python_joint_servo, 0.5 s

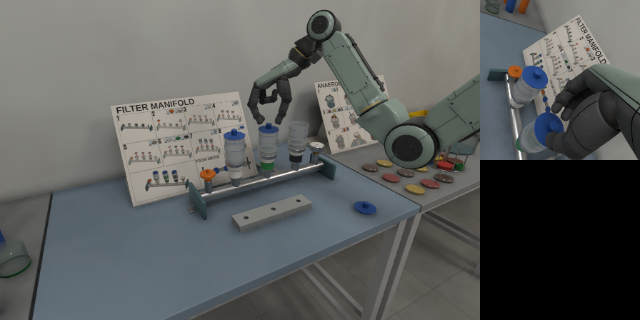R joints 12 30 107 20 -104 -23, 673 -41 238, 0 0 -100, 93 36 0, 31, tips 19 31 148, 31 81 150, 8 80 150, -13 48 75. Torso joints 662. Camera 293 628 473, 53 -73 -43, -81 -58 0
arm.servo_j([0.211, 0.523, 1.871, 0.347, -1.817, -0.395])
arm.gripper.move(0.031)
arm.move_thumb(0.019, 0.031, 0.148)
arm.move_index(0.031, 0.081, 0.150)
arm.move_middle(0.008, 0.080, 0.150)
arm.move_ring(-0.013, 0.048, 0.075)
torso.move(0.662)

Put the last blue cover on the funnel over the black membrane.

arm.servo_j([0.293, 0.420, 2.102, 0.422, -1.965, -0.410])
arm.gripper.move(0.027)
arm.move_thumb(0.019, 0.033, 0.148)
arm.move_index(0.031, 0.080, 0.150)
arm.move_middle(0.008, 0.079, 0.150)
arm.move_ring(-0.013, 0.048, 0.080)
